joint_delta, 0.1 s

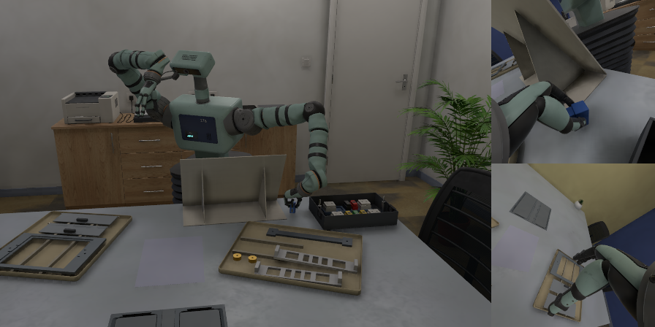R joints 148 47 -94 93 -106 95 -132, 486 4 449, 0 0 -100, 100 0 0, 81, tips 13 -10 103, 18 89 104, 3 90 105. L joints 39 109 -81 96 -53 81 48, 218 489 43, -42 -5 -91, -16 99 2, 9, tips 13 -24 104, 13 -54 105, 6 -37 57. Torso joints 189. Base. Camera 1738 913 742, -88 -37 -31, -38 92 0

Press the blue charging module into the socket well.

R499499500499500500500500 L481565479570629343439491t501487496i502513496m500500497 B500500500
